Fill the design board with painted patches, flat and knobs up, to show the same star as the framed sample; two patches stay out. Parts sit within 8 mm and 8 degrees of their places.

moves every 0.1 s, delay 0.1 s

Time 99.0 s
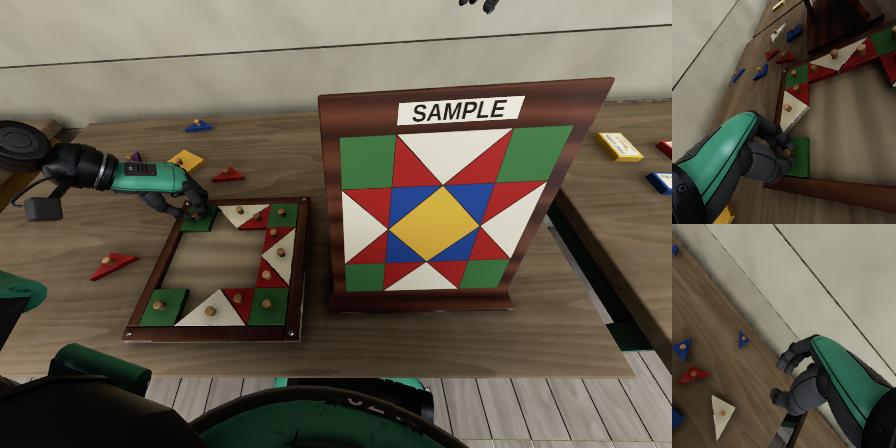C557 R554527359500600500463500593029t515525624i524569625m506569625r490540566l479539560e597515268 L423591314499600498412498453005t515464624i524443626m506444626r490458557l478459553e375520230 E514545

R516546493500471500500 L499502500t500502500i500497500m500497500
R513554491499469500500 L500500500t500504500i500496500m500496500
R508559489499468501500 L500491500t500510500i500490500m500489500r500500502l500500502
R504561488499468501500e504530497 L501481500t500512500i500487500m500486500r500500504
R500563486500469500500 L506475502501502500500t500507500i500492500m501491500l501503504
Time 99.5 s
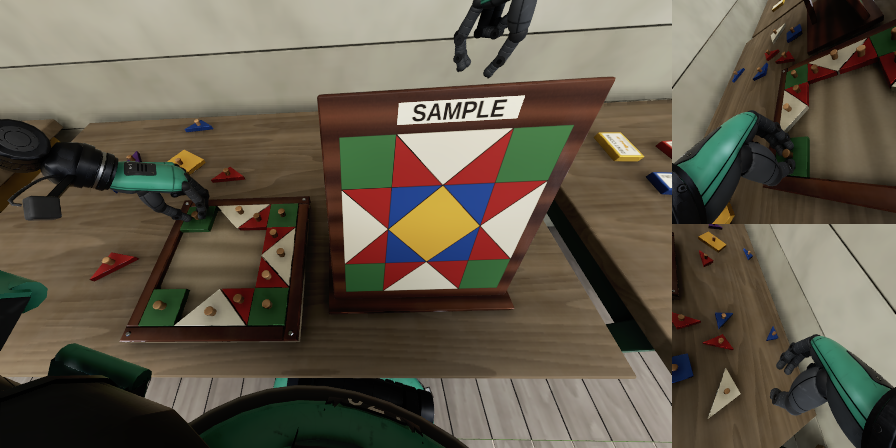C557 R560552355500600500422500563029t515525624i524569625m506569625r490540566l479539560e602531265 L423589313499600497412498453019t515471624i524436625m506436625r490458558l478459553e375520229 E514545

R496563485500470500500 L515477504501504500500t500502500i500498500m501497500r500500504l500501503
R491560485500473500500 L531484510501508500500m500501500r500503504
R490554487500477500500 L545491516500512500500r500502504l500500502
R490542490500482500500 L558497521500516499500m500501500r500501503
R492530492499487500500 L565499523501518499500
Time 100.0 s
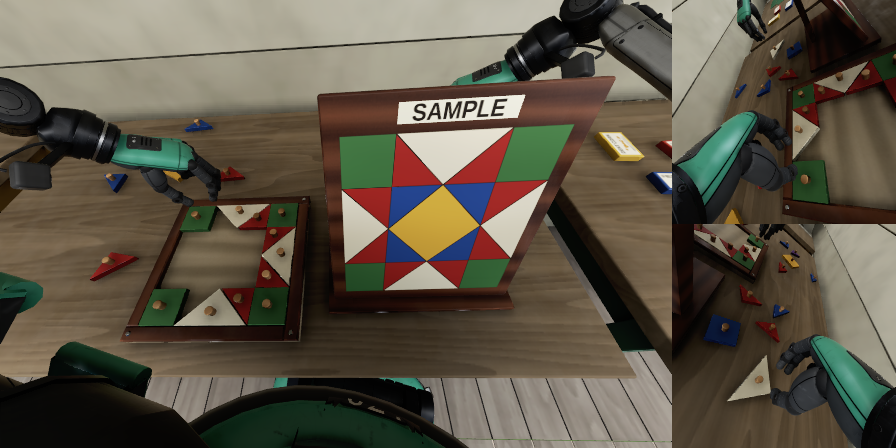C557 R557582348500600501402500521029t515525624i524569625m506569625r490540566l479539560e600544266 L437581318499600498406498465029t515475624i524431625m506431625r490460565l478460558e375524244 E514545

R496516495499493500500 L568499523501519499500l501500501
R498505498500497500500 L569499524501519500500l501500501
L569499524501519500500
L569499524501519499500e542519567
L568499524501519499500e549514561
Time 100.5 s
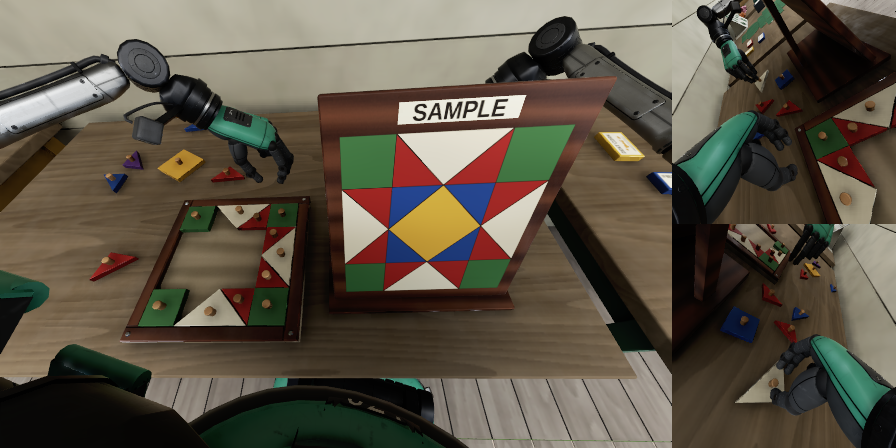C557 R555588347500600500401500512029t515525624i524569625m506569625r490540566l479539560e598545266 L471581330499600499400499497028t515475624i524431625m506431625r490459566l479460559e389536279 E514545

L568499524502519499500e556510556
L569500523501518500500
L568502523501518500500
L562508521501517500500
L553515519501515499500
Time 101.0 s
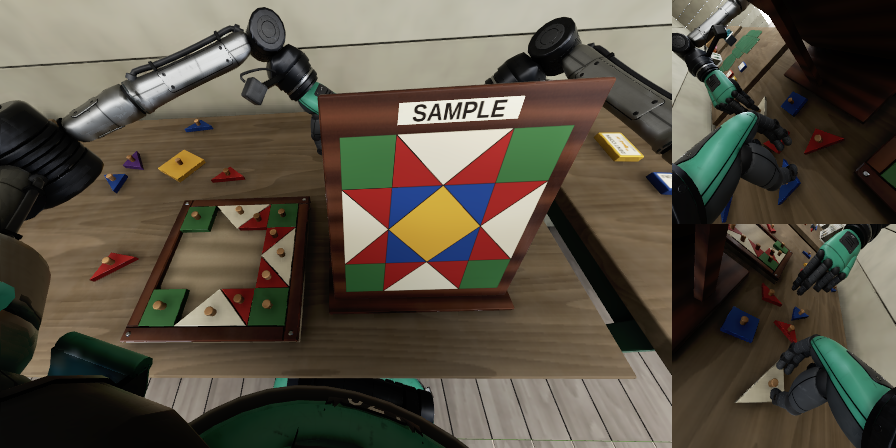C557 R555588347500600500401500512029t515525624i524569625m506569625r490540566l479539560e598545266 L505582343499600499404500529028t515475624i524431625m506431625r490459566l479460559e421541304 E514545

L539518514501511499500
L526518509501507499500
L512512505
hold
L499500501501500500500
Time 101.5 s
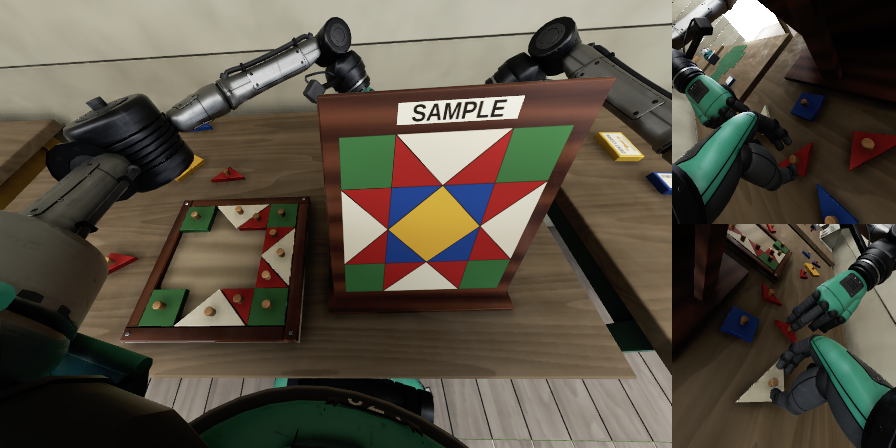C557 R555588347500600500401500512029t515525624i524569625m506569625r490540566l479539560e598545266 L520589348500600499409500542028t515475624i524431625m506431625r490459566l479460559e437544307 E514545

hold
hold
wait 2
R501500500
hold
hold
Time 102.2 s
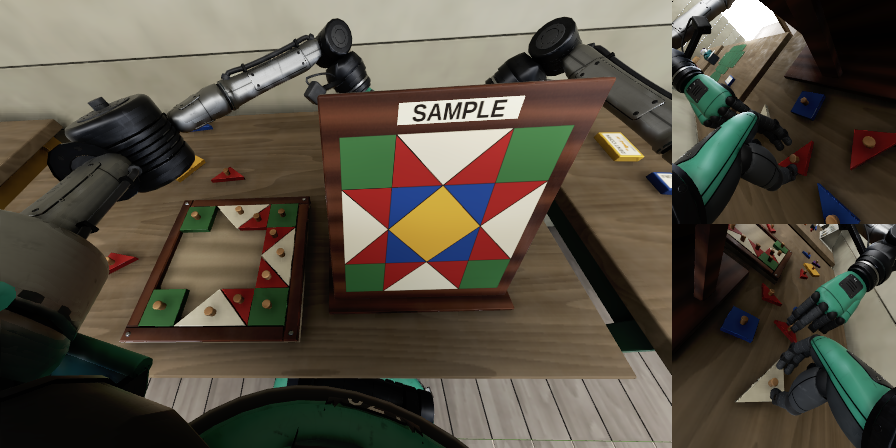C557 R556588347500600500401500512029t515525624i524569625m506569625r490540566l479539560e598545267 L520589348500600500409500542028t515475624i524431625m506431625r490459566l479460559e437544307 E514545

hold
L499507501t500495500i500505500m500505500e500500500
L499514502e500502500
Re501497500 L499516502i500505500m500505500
L500512501t500496500i500505500m500505500
L500506500t500496500i500505500m500505500
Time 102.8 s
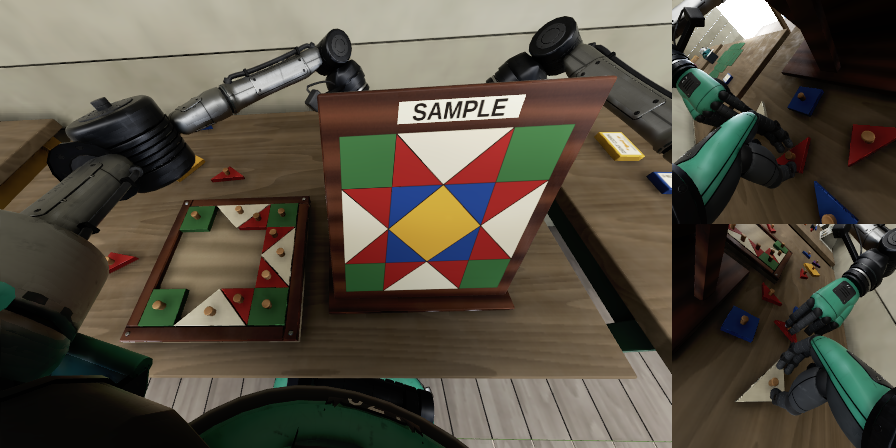C557 R556588347500600500401500512029t515525624i524569625m506569625r490540566l479539560e599544266 L519594348500600500409500542018t515470624i524437625m506437625r490459566l479460559e437544307 E514545

Lt500496500i500505500m500505500
Lt500496500i500506500m500505500
Lt500495500i500506500m500505500
Li500506500m500501500
Lt500499499i499502499m500501499
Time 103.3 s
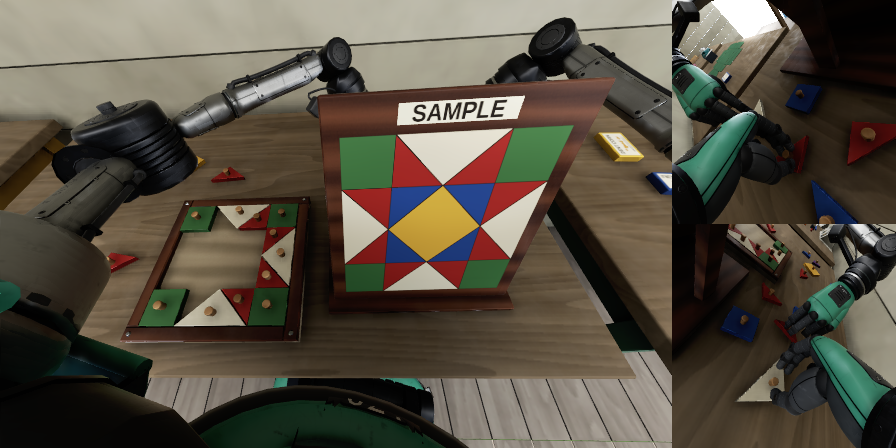C557 R556588347500600500401500512029t515525624i524569625m506569625r490540566l479539560e598545267 L519595349500600500409500542007t515465625i524444626m506443626r490459566l479460559e437545307 E514545

Lt500495498i499503498m500503498r500500499
L500499500t501492497m500505498r500500497l500500497
L500491500i499503499
L499483499t501493498r500500497
L493477496500497500500r500500497l501499498
